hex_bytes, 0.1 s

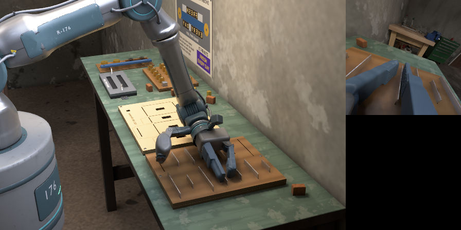R 104 632 1004, 28 29 -92, -95 -6 -31, 13. Base. Camera 651, -1 42 91, 100 3 0

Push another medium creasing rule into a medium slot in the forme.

7FD7F27F5800800800FFF800800800
